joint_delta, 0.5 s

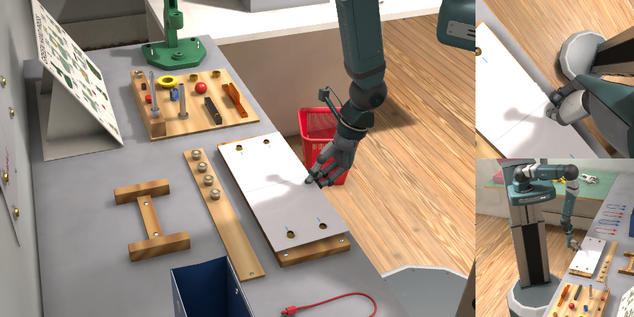R joints -52 76 119 -32 170, 306 301 17, 42 70 -59, -25 -53 -81, 0, tips 15 41 123, 23 54 125, 6 53 125. Torso joints 873. Base. Camera -135 1216 811, 46 -66 -59, -82 -57 0

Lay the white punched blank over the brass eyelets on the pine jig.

R501498501502499504t500499500i500504500m500503501 B500500500
